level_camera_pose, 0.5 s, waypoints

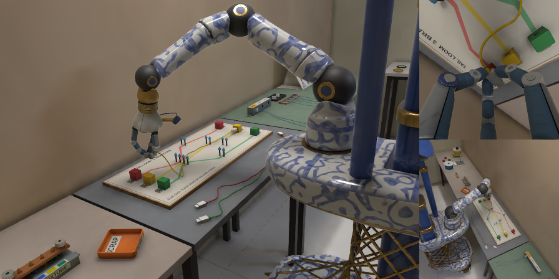R -227 440 1028, -14 98 12, -32 7 -94, 12, tips 0 -12 145, 16 10 146, -11 3 144. Base. Camera 547, -2 37 93, 100 6 0
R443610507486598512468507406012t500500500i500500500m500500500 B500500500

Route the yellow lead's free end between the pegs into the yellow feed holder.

R449622509510599506473509404000t500508496i486490492m510499495
